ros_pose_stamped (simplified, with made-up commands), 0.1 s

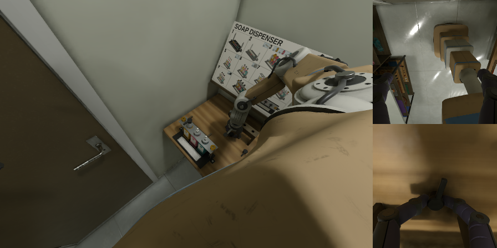R 213 -531 874, 0 -20 -98, 100 -1 0, 16, tips 0 -16 146, 0 17 146. L 332 229 1363, -18 0 -98, 0 -100 0, 126, tips 0 75 146, 0 -74 147. Base. Head -40 55. Camera 70 -49 1585, 44 -37 -82, -64 -77 0
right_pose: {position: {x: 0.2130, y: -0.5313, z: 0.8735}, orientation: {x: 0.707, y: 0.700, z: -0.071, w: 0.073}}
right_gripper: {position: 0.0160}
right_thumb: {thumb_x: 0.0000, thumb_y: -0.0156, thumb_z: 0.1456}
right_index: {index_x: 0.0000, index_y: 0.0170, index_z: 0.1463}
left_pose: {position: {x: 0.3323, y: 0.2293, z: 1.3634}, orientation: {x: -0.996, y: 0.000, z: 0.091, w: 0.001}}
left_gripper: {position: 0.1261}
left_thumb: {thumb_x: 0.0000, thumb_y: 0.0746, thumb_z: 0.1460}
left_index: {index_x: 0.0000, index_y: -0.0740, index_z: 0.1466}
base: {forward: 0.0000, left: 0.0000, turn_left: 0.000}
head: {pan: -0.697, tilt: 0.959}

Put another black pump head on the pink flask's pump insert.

right_pose: {position: {x: 0.2157, y: -0.5272, z: 0.8958}, orientation: {x: 0.701, y: 0.706, z: -0.071, w: 0.073}}
right_gripper: {position: 0.0013}
right_thumb: {thumb_x: 0.0000, thumb_y: -0.0009, thumb_z: 0.1394}
right_index: {index_x: 0.0000, index_y: -0.0057, index_z: 0.1360}
left_pose: {position: {x: 0.3320, y: 0.2294, z: 1.3636}, orientation: {x: -0.996, y: 0.000, z: 0.091, w: 0.000}}
base: {forward: -0.0001, left: 0.0001, turn_left: 0.000}
